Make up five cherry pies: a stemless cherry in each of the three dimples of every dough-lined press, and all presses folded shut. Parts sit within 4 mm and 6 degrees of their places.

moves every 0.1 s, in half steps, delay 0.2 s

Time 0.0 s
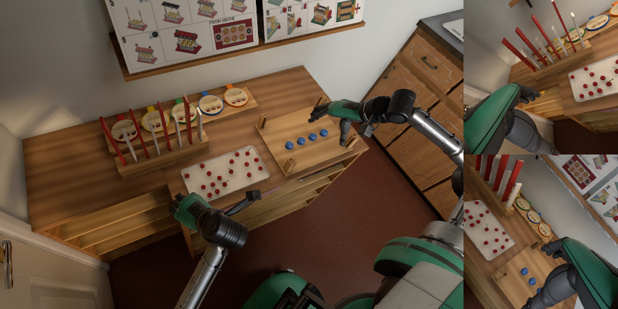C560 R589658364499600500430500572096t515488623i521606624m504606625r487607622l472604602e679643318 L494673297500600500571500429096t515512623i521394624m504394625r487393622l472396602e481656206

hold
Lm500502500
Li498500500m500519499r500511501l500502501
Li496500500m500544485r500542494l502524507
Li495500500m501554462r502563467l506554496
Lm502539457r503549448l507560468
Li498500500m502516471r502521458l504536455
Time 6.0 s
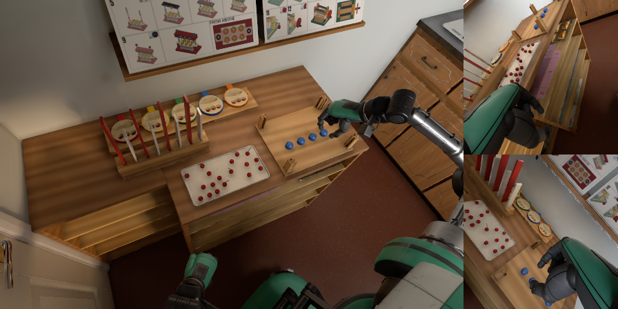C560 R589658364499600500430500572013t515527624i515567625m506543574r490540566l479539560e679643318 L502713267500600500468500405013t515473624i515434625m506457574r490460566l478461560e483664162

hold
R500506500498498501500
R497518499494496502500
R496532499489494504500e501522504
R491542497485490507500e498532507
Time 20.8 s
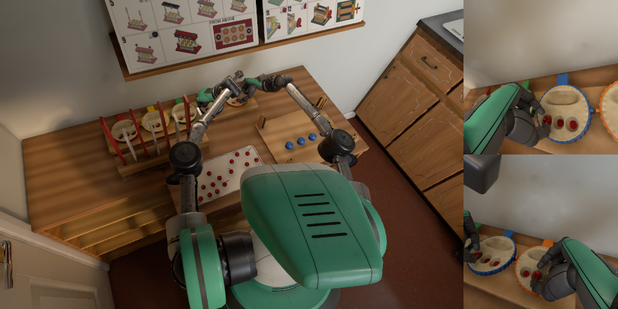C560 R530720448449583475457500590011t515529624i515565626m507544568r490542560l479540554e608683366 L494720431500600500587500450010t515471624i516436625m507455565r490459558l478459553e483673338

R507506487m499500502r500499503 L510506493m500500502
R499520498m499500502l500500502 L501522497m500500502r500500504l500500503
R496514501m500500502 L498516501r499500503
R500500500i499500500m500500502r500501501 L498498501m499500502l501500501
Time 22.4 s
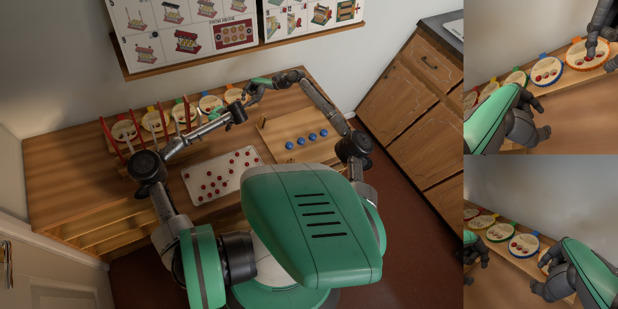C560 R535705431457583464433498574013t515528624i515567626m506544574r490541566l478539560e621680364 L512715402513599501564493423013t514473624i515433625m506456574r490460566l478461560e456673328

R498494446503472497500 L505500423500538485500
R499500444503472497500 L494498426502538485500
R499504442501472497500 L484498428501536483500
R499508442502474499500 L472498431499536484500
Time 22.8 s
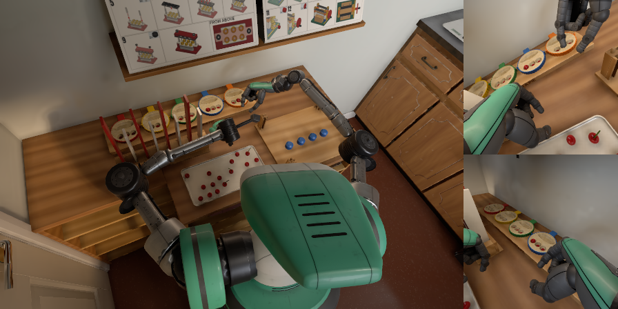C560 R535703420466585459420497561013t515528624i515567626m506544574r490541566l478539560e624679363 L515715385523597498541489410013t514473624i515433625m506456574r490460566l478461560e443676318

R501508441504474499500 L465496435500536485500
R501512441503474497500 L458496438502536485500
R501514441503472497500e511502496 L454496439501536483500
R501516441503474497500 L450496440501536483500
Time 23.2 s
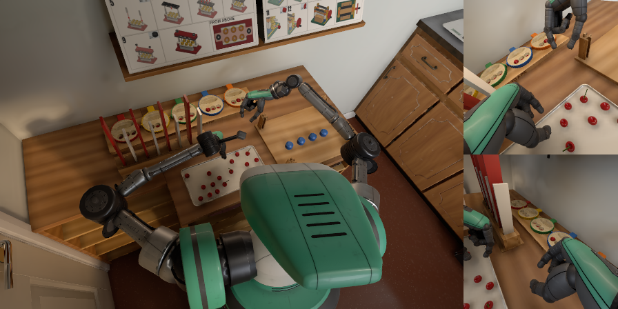C560 R535704408475586456411497545013t515528624i515567626m506544574r490541566l478539560e627681362 L511714371532595492516487402013t514473624i515433625m506456574r490460566l478461560e431678301

R501516443504474499500 L451496442501536483500
R501516443504472499500 L451496444502536485500
R502518447503472497500 L453498443502536485500
R503518449503474497500 L457498442501534483500
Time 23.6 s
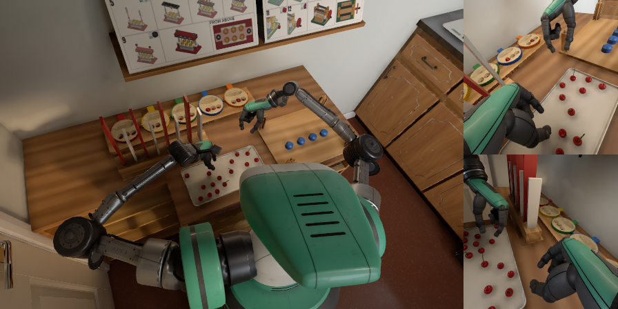C560 R535708396485588455404498527013t515528624i515567626m506544574r490541566l478539560e629682361 L501714358539591484489488401013t514473624i515433625m506456574r490460566l478461560e423678279

R502518451501474497500 L459500442503534482500
R504516453502474499500 L457504442505532482500
R502516453504476499500 L457506444505530484500
R502516460503480497500 L463506455504524486500
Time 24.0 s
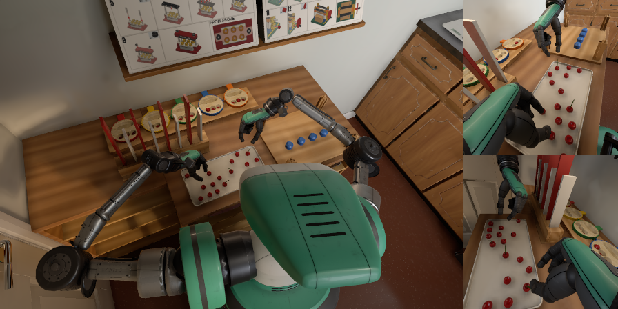C560 R536712386495589455400499508013t515528624i515567626m506544574r490541566l478539560e630684360 L493713346544586476464492407013t514473624i515433625m506456574r490460566l478461560e421675262

R501512470501486497500e500498500 L471506467503518491500
R500506485 L482506483501510496500
L494502494499504498500
hold
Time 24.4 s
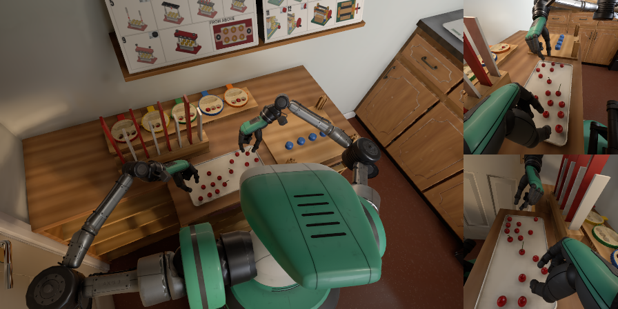C560 R537715377503590457400500494013t515528624i515567626m506544574r490541566l478539560e630685360 L485714337548583471449500414013t515473624i515433625m506456574r490460566l478461560e423672251

hold
R501506496 L518526490
R501512491 L534550483
R501516491 L538556480
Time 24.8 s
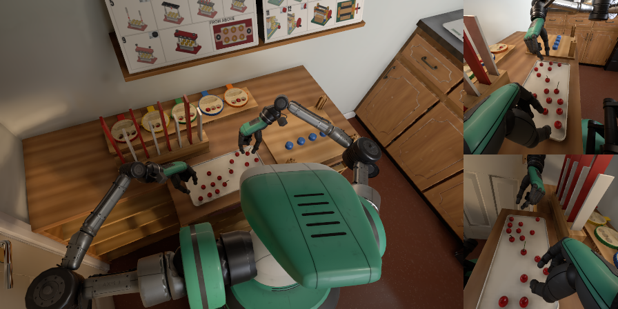C560 R537715377503590457400500493013t515528624i515567626m506544574r490541566l478539560e630685360 L484715336548582470447500415013t514473624i515433625m506456574r490460566l478461560e423671251

R502514493 L530540489
R500516492 L521524500
R499516490 L516510512
R499516490 L508502512
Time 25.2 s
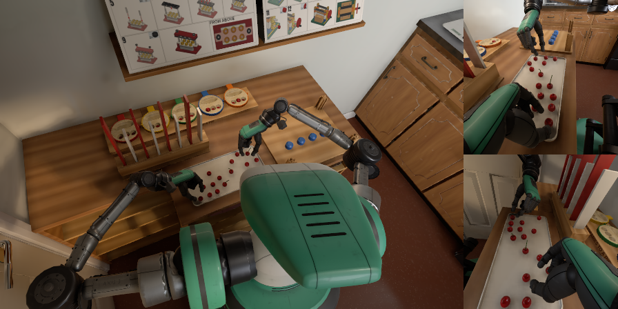C560 R537718375503590457400500493013t515528624i515567626m506544574r490541566l478539560e631686359 L491724333548582470447500415013t514473624i515433625m506456574r490460566l478461560e423672251

R501516491 L504500505
R502526487 L499502496
R502536480 L500504492
R503532482 L501506491
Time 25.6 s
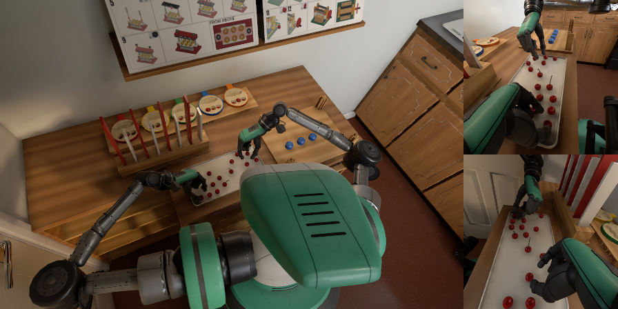C560 R537721374503590457400500493013t515528624i515567626m506544574r490541566l478539560e632688359 L493726335548582470447500415013t515473624i515433625m506456574r490460566l478461560e422674254

R501518491t499502500i500496500 L505508494i500503500
R501508496t500505500i501494500 L505508496i500505500
R499504498i501494500 L503506497i500505500
Rt500504500i500496500 Li500505500
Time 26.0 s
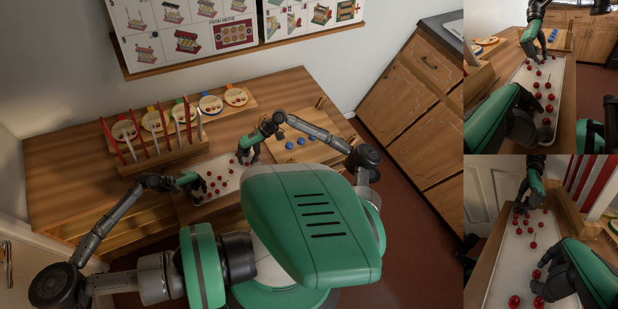C560 R537727371503590457400500493013t515528624i515567626m506544574r490541566l478539560e633690357 L493727333548582470447500415013t515473624i515433625m506456574r490460566l478461560e423673253

Rt500501499i500497499 Lt500496499i500503499m500500499
Rt500506498i501493497m500500498r500500498l500500498 Lt501491498i501506498m500500497r500500497l501500497
Ri501493497m500500497r500500497l501500497 Lt500496500i500501500m500501500r500499500l501500500
R500498500t501507498i501494498m500500497 L500496500t501500500m500500501r500500501
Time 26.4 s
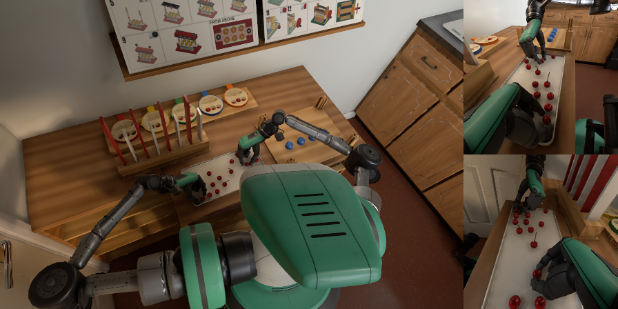C560 R537728370503590457400500493007t515531624i515562626m506544574r490541566l478539560e633691357 L493728333548582470447500415009t515472624i516440625m506456574r490460566l478461560e423673253

R500486500m500500497r500500497l501501497 L500486500t501497499i501505498m500500499r500500499l500500499
R500470500m500500497r500500497 L501472502i501506498m500500497r500500497
R499454504m500500497l500500498 L506456505500498500500t500494499i501506499m500500497l500500497
R499448509500504500500m500500497r500500497l500500498e498476507 L510446512501496502500m500500497r500500497
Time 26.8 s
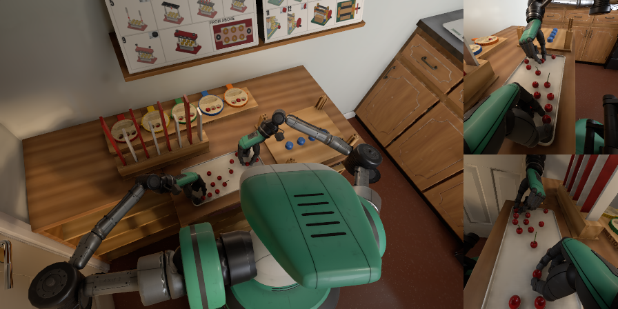C560 R537727371503590457400500493006t515532624i516560625m506544571r490540562l479540556e633690357 L493727333548582470447500415007t515470624i516440625m506456573r490460565l479461559e423673253

R494452523500508500500e494474508 L522450529501490502500m500500497r500500497l501499498
R493462538500514500500m500500497r499501498l500501498 L531460547501482502500t501493499i501506498m500500497l501499498
R489476554500518500500 L540474567501474502500i501507498m500500497r500499498l500499498
R488486562500522500500 L544484581501468504500m500500497r500499498l500500498e494520575
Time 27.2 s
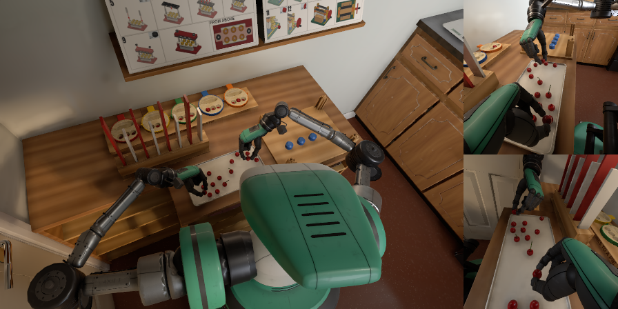C560 R537717373502590457400500496006t515532624i516560625m507544567r491540559l479540553e633686359 L496717336548583472450500413005t515469624i516442625m507456569r490460561l479460556e422673254

R487488565500524500500 L548490586503466501500t501492498m500500497r500499498l500499498
R488486562500526500500 L547492584504464501500
R489484560500526500500 L545496578504462501500
R491484559502526499500 L542498575504462501500m500499499r500499499
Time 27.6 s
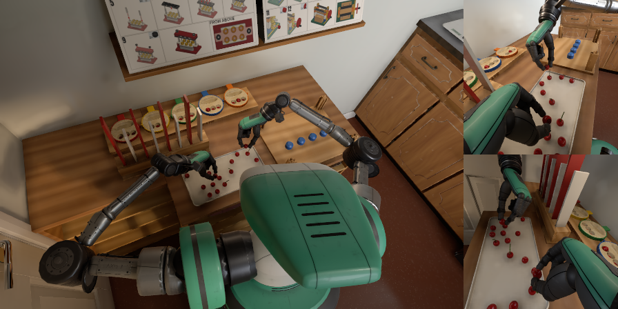C560 R534714385496590456401500510006t515532624i516560625m507544565r490541558l479541552e629684360 L504713351551584482469499405005t515469625i516442625m507456566r490459559l479459553e422677269

R491488559502526499500 L542500573504462501500
R491490559502526499500e487484506 L541504571506462500500
R491492559500526500500 L538506570506462498500
R494492561502526499500 L534508569506460498500
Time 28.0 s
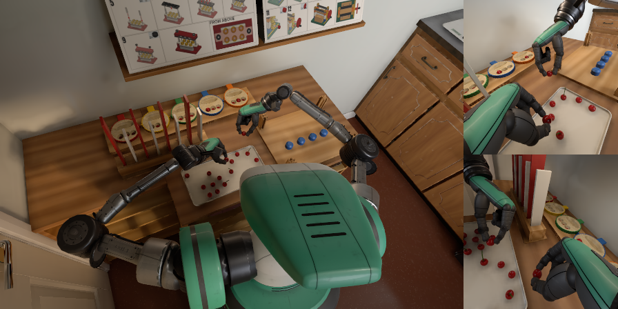C560 R532711397488590458404501528006t515532624i516560625m507544565r490541558l479541552e626683362 L513713368554584498494502400005t515469624i516442625m507455564r490458557l478459552e424681285

R495498558502526499500 L528508569504460499500
R496498560502526499500 L520508571504460501500
R498500559500526500500 L510506572504462501500e543512564
R499500559501524502500 L502506573502462499500e543508558
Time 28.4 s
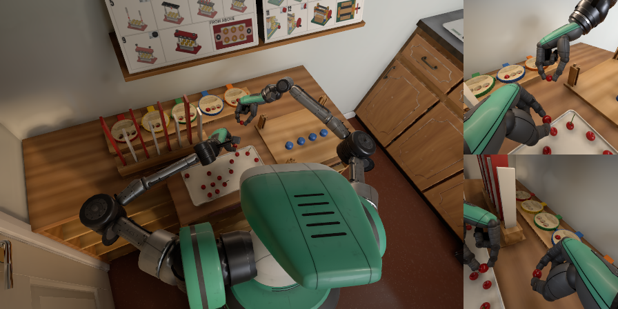C560 R530709410481590461411501545006t515532624i516560625m507544565r490541558l479541552e623680363 L521714383553583515521505402005t515469624i516442625m507455564r490458557l479459552e432686301

R501502558503526501500 L489504573502460499500e541506550
R501504558502526499500 L483502572502460499500e541506546
R503506558500526500500 L476500570502462499500e540504542
R505504557500526500500 L470500570502462499500e539502538
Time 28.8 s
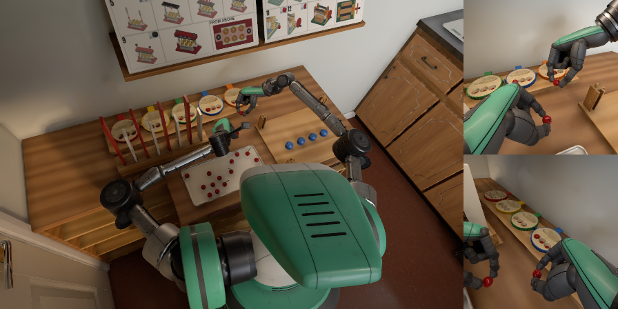C560 R530710422474590465420500560006t515532624i516560625m507544565r490541558l479541552e619679364 L521715398548583530546506411005t515469624i516442625m507455564r490458557l479459552e440688313

R508506554502526499500 L465502568500462500500e539500536
R510506553502526499500 L464500566500462500500e540498536
R510510551502526499500 L463500562500462500500e542496535
R510510551503526501500 L460498561499462498500
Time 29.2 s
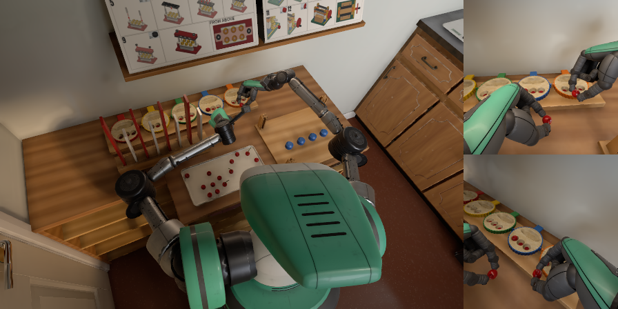C560 R531711434468590470433501574006t515532624i516560625m507544565r490541558l479541552e615678365 L515715413538582543568506427005t515469624i516442625m507455564r490458557l479459552e448688321

R511510549500526500500 L455498558497464497500
R512510546500524500500 L452498553496466495500
R510506539500518500500 L452498542496474495500
R506504527502514499500 L461498529496484495500
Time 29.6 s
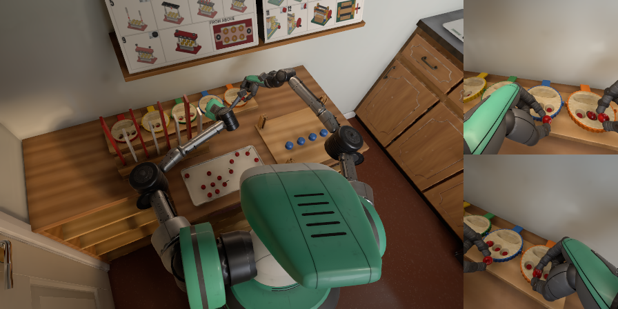C560 R533713445463590477447500585006t515532624i516560625m507544565r490541558l479541552e611678366 L507715426527582550585504447005t515469624i516442625m507455564r490458557l479459552e457687327

R503502516 L477498513499492498500
R501500504
hold
L500500500
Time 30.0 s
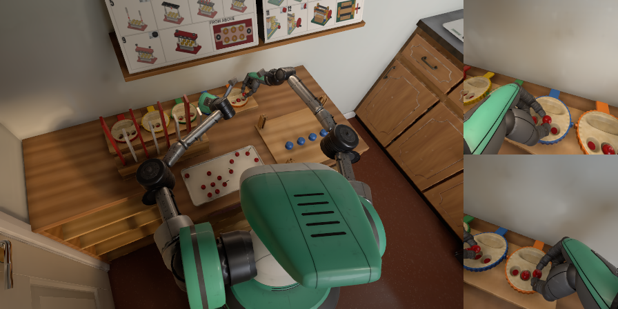C560 R535714451461590481456500590006t515532624i516560625m507544565r490541558l479541552e608678366 L499715433523583551591500459005t515469624i516442625m507455564r490458557l479459552e461687329

R500502500 L500502500
R500512500 L497514503
R502524499t500505499i500496499r500501500 L495526504t501495499i501505499e499504498
R502526499t500502500i500499500 L497526503t500498500i500502500
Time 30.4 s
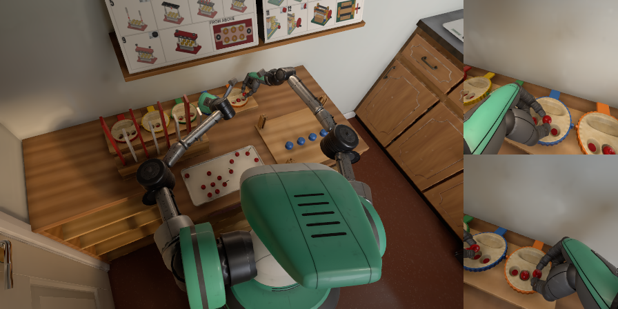C560 R535714451461590481456500590006t515532624i516560625m507544565r490541558l479541552e608678366 L499715433523583552591500459005t515469624i516442625m507455564r490458557l479459552e461687329

R502518499t500499500i500501500r500499500 L498518501t500501500i500499500
R500510500t500499500i500501500r500499500 L501510497t500501500
Rt500498500i500501500 Lt500502500i500498500
Rt500498500i500502500 Lt500502500i499498500
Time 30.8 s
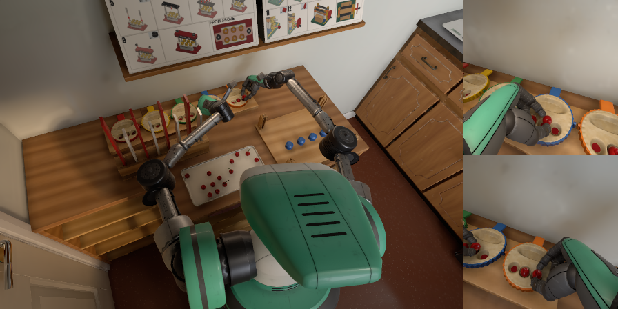C560 R535719451461590481456500590007t515531624i516562625m507544565r490542558l479541552e608680366 L498720434523582552591500459007t515470625i516441626m507455564r490458557l479459552e461688329

R503496497 L504498499t500505500i499493500m500500502r500500501l500500501
R509484482i500503500m500500502r500500502l500500502 L518486492t500505500m500502504r500500502l500500503
R516474470t500499500m500498504r500498503l500499504e555486495 L533474485t500505500m500501503r500503504l500502505
R513486475t500499500m500497505r500499506l500499503 L527486487t500500499m500502504r500502505
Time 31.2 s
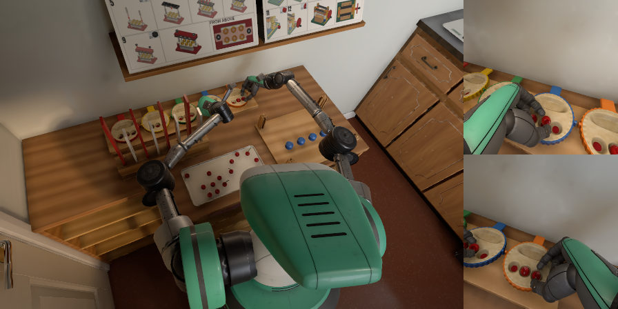C560 R535719451461590481456500590010t515529624i516564625m507544565r490541558l479541552e608680366 L498720433523583552591500459011t515472625i515438626m507455564r490458558l478459553e461688329

R507508487i499501500m500498504 L513508494t500498500m500502504r500501504l501501503
R499520498t500499500m500500502r500501503l500500502 L500520500t500497500m500501504r500499503
R498514501m500500502r500500502 L498514501r500500502l500500502
R500500500i500501500m500501502r500500502 L499504498r500500502
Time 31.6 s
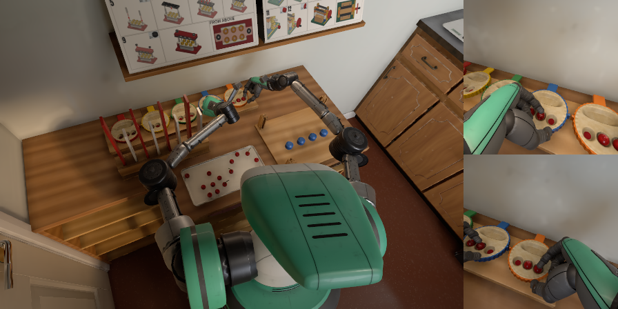C560 R537717447461590481457500590011t515528624i515566625m507541570r490539563l478540556e615679365 L503718431523582552591501459015t515475624i515433626m507458570r490460563l478461558e462688330

R500492500l501500502 L501494497i499498500m499499502
L507484487498504501500
Rm500501501 L516476472500508500500
R499496498l500499501 L531480444501514502500m500499501e469494482
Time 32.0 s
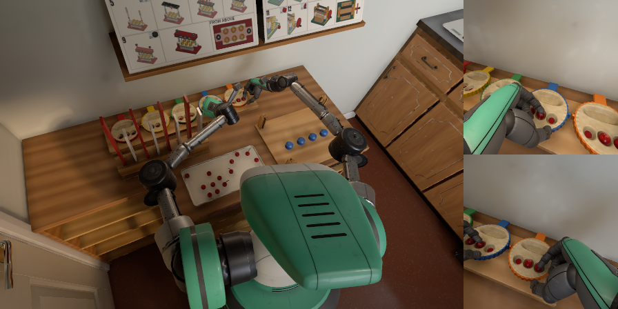C560 R537718447461590481456500590012t515527624i515567625m507542572r490540566l478540558e615679365 L503719431523582552591501459013t515473624i515433626m507458572r490460565l478461560e462688330

R499492496m499501501 L538492421501520504500e461498475
R491480486502498499500m499501501 L542498405501524504500i500501500e454504468
R483470472501494497500 L537500398499526504500e453508464
R479466446503490495500 L530500394499528504500e450506459
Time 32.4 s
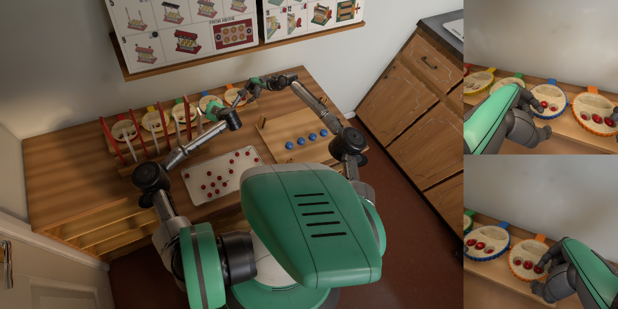C560 R537717447461590481456500590013t515527624i515567625m506543573r490540566l478539560e615679365 L508715421526582550587502451014t515473624i515432625m506457574r490460566l478461560e456688326

R479468421504488492500m500500501 L522498395499530503500e447502452
R487476399506486492500 L508500397496534501500e440500441
R496478392506484492500 L494500399496536501500e434496428
R506488391506484492500 L475502405494536502500e428490411
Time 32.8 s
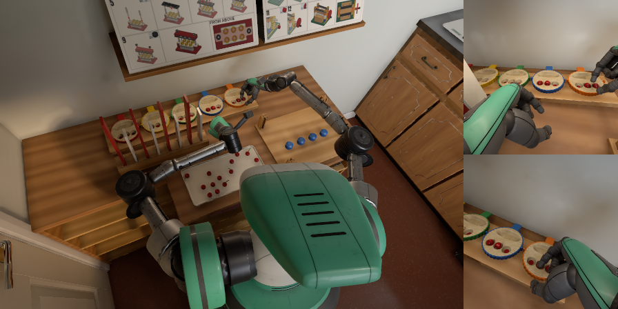C560 R533711437465592481451500587013t515527624i515567625m506543574r490540566l478539560e621676364 L515715400533583545576505435013t515473624i515433625m506457574r490460566l478461560e446689318

R512488391506482492500 L458500413494534500500e427482393
R522496390506480492500 L440498422493534498500e429472373
R529504392507478489500 L428500430492534496500e437464358
R535508397507478489500 L415498441494532495500
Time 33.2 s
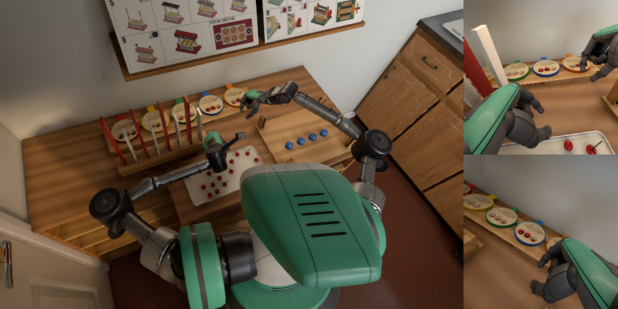C560 R534708415473595483442498581013t515527624i515567625m506543574r490540566l478539560e633673360 L511715381541585533558504419013t515473624i515433625m506457574r490460566l478461560e432687301

R539512398505480490500 L406496446494530495500
R542516399504480492500 L400496447497526497500
R544516400506480492500e555496456 L402496447499522496500
R544516405506482492500 L407498443501516496500
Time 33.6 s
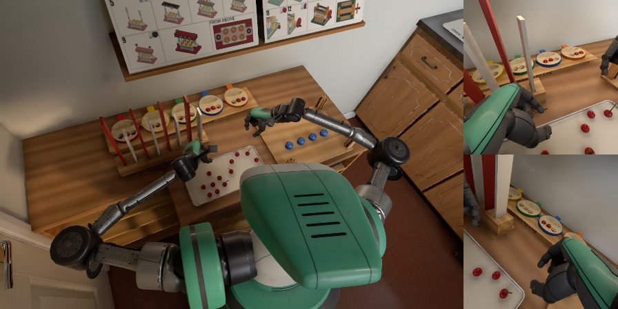C560 R540710394482597485431498572013t515527624i515567625m506543574r490540566l478539560e645673353 L494715367549585519539499408013t515473624i515433625m506457574r490460566l478461560e422679272

R541516410504484492500 L413498443503512497500
R532514429503486495500 L433498452505508496500
R522510451503488495500 L453500464504506499500
R511506476501492497500 L478502482502504499500
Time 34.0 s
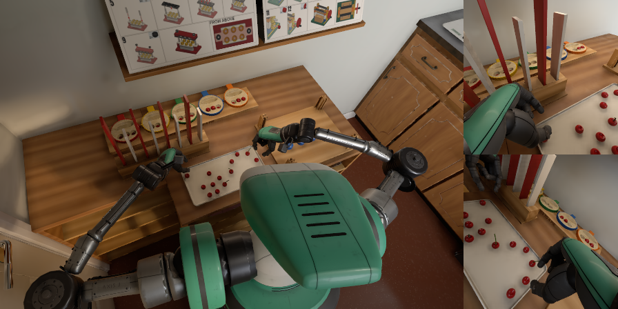C560 R549713374488599487423499564013t515527624i515567625m506543574r490540566l478539560e656673343 L475715356553583514527498404013t515473624i515433625m506457574r490460566l478461560e424670247

R504502492499496498500 L492502494
hold
hold
R499524498 L518526503
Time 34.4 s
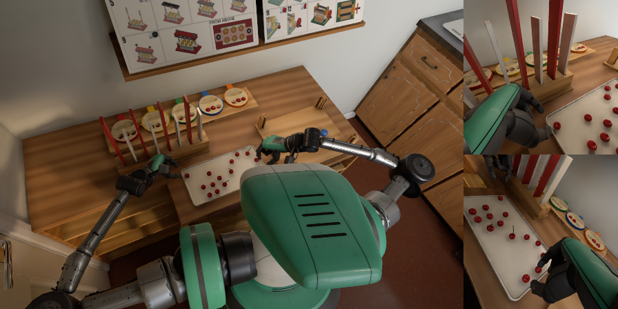C560 R552715367491599488419500559013t515527624i515567625m506543574r490540566l478539560e659673339 L469715351555583514524500403013t515473624i515433625m506457574r490460566l478461560e427667239

R497548497 L533550506
R496558495 L540560508
R496548495 L534550508
R496532495 L522532504
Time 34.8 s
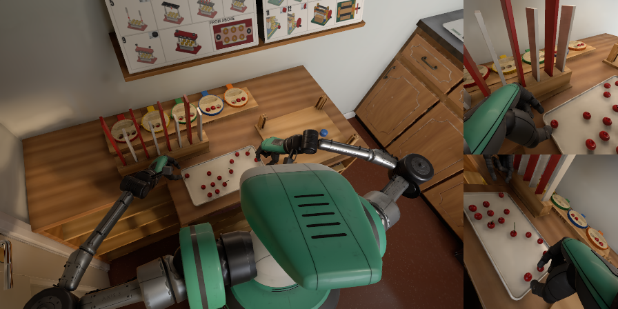C560 R552719367492599488419500559013t515527624i515567625m506543574r490540566l478539560e659674340 L472720351555583514524500403013t515473624i515433625m506457574r490460566l478461560e426667241

R499518496t500502500i500498500 L513518500500500500500t500497500i500503500
R499508498t500504500i500496500 L506508500t500495500i500505500
Ri500496500 L503504501t500495500i500505500
Rt500503500i500495500 Lt500495500i500505500
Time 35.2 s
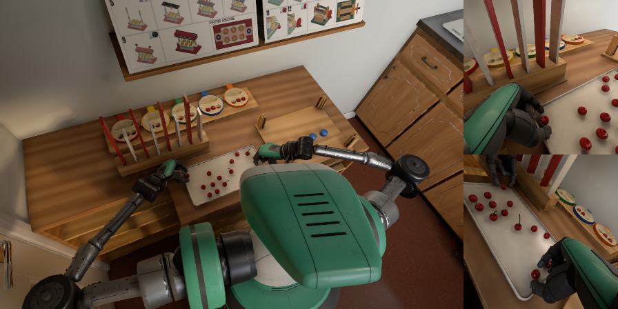C560 R551727367492599488419500559013t515528624i515567625m506543574r490540566l478539560e658677340 L477727353555583514524500403012t515472624i515434626m506457574r490460566l478461560e424670246

Rt500503500i500495500 L500500500t500497499i500504499
Rt500503500 Lt500494498i501506498m500500497r500500498l501500498
R500500500t500501500i500497499 Li501506498r500500497
R500498500t501506498i501493497m500500497r500501498l501501498 L500498500t500493498i501507498m500500497l501500497
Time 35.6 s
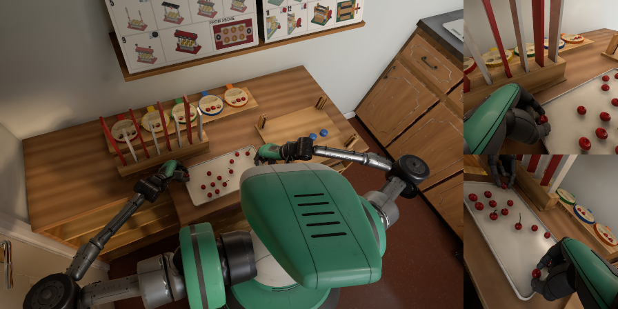C560 R551727367491599488419500559007t515531624i515562626m506543574r490540566l478539560e658677340 L478728353555583514524500403006t515468625i515438626m506457574r490460566l478461560e424670246

R500486500i501494498r500500497 L500486500m500500497r500500497
R500472500t501508498i501494499m500500497r500500497l501500497 L498470501m500500497r500500497l500500498
R499456504i501494499m500500497r500500497l500500498 L493454498t501493498m500500497r500500497l500500498
R497448509500502500500m500500497r500500497l500500498e497478505 L483448493497502499500m500500497l500500498
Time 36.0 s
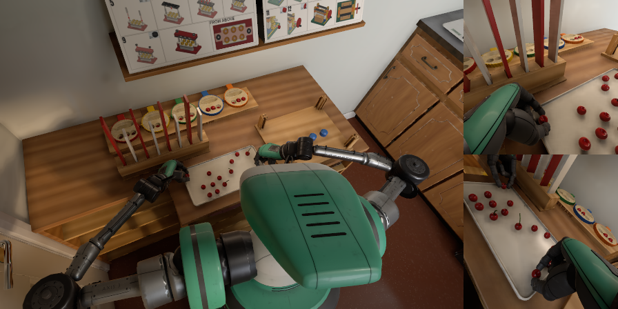C560 R551727367491599488419500559005t515532624i516560625m506544572r490540564l479540558e658677340 L478727353555583513524500403005t515468624i516439625m506456570r491460562l479461557e424670246

R491452524500506500500i501493498m500500497r500500497l500500498 L463452482i501507498m500500497r499499498l500499498e513490462
R485462538500508500500 L443460472497504497500
R479478555500510500500m500500497r500501498l500501498 L422470459499504496500
R474486565500510500500 L410474453499504498500m500499499r500499499l500499499
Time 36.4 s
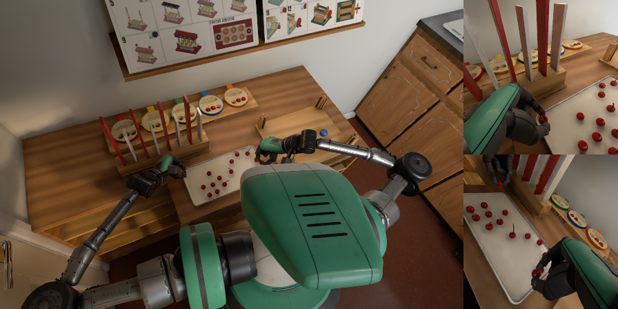C560 R550717369491599488420500560005t515532624i516561626m506544569r490540561l479540555e657673341 L474718351555583512523499403005t515467624i516439625m506456567r490460559l479460554e426668242

R473490567500510500500 L401478451499504498500
R473488567502510499500m500501498r500501499l500501499 L398478454
R473488567502510499500e461490531 L396482461499504496500
R473488569502512499500 L394484470
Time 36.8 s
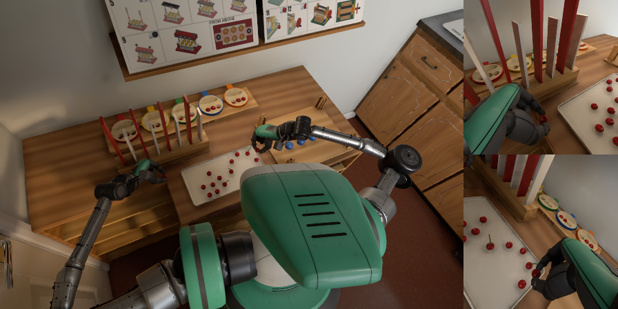C560 R546714381490599488424500566005t515532624i516560626m506544566r490541559l478541553e651673348 L457712342557582510521498402005t515467624i516439625m506455565r490459558l478459553e432665229

R473492569500512500500r499501499 L390486484497504499500e490518514
R475496568500512500500 L390488497497504499500
R475498568502512499500 L393490521497506499500
R473498569502514499500 L400494544499506498500
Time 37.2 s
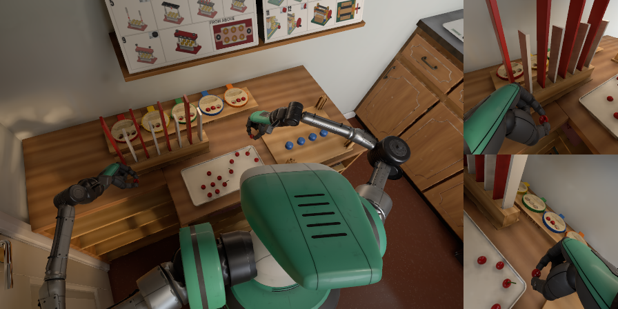C560 R540711395490599489430501571005t515532624i516560626m506545565r490542558l478541553e642672354 L435708336558581509519497402005t515467624i516439625m506455565r490459558l478459553e433667227

R473500569503514501500e455494523 L415496570499506498500
R475502568501514502500 L431500587497506499500
R477502568502514499500 L452502601498508501500
R477504568502512499500 L469506610498506501500
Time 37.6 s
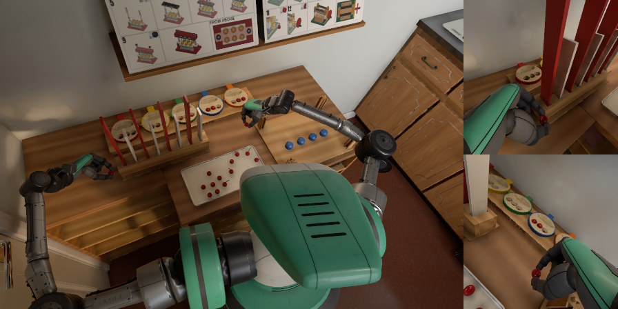C560 R535711409489599490437501577005t515532624i516560626m506545565r490542558l478542553e633671360 L414707343561579506515496401005t515467624i516439625m506455565r490459558l478459553e425670242

R475504568503512501500 L488510615498506501500
R476504570501512502500 L502514615499506503500
R478506570500514500500 L516518612501506504500e516506619
R479508567502512499500 L528520611503504503500e524504610
